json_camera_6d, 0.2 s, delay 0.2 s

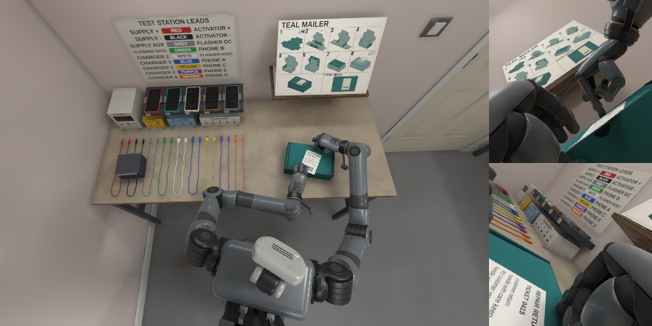R 350 -82 1158, -36 11 93, -75 -63 -22, 0, tips 23 44 81, 23 47 124, 6 44 75, -13 40 67. L 275 40 1118, 21 -46 86, -12 86 49, 30, tips 17 -25 123, 26 -71 124, 6 -71 124, -15 -70 121. Base. Camera 1940, -3 -41 -91
{"right": {"position": [0.350, -0.082, 1.158], "rotation": [-0.556, 0.773, -0.306, -0.749, -0.626, -0.219], "gripper": 0.000, "thumb": [0.023, 0.044, 0.081], "index": [0.023, 0.047, 0.124], "middle": [0.006, 0.044, 0.075], "ring": [-0.013, 0.040, 0.067]}, "left": {"position": [0.275, 0.040, 1.118], "rotation": [0.970, 0.209, -0.122, -0.125, 0.862, 0.491], "gripper": 0.030, "thumb": [0.017, -0.025, 0.123], "index": [0.026, -0.071, 0.124], "middle": [0.006, -0.071, 0.124], "ring": [-0.015, -0.070, 0.121]}, "base": [0.000, 0.000, 0.000]}

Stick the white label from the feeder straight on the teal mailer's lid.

{"right": {"position": [0.351, -0.081, 1.163], "rotation": [-0.557, 0.772, -0.306, -0.750, -0.626, -0.215], "gripper": 0.000, "thumb": [0.023, 0.044, 0.080], "index": [0.024, 0.045, 0.123], "middle": [0.006, 0.044, 0.076], "ring": [-0.013, 0.040, 0.067]}, "left": {"position": [0.307, 0.049, 1.105], "rotation": [0.929, 0.328, -0.173, -0.159, 0.773, 0.615], "gripper": 0.034, "thumb": [0.017, -0.022, 0.123], "index": [0.026, -0.072, 0.124], "middle": [0.006, -0.072, 0.125], "ring": [-0.014, -0.072, 0.121]}, "base": [0.000, 0.000, 0.000]}
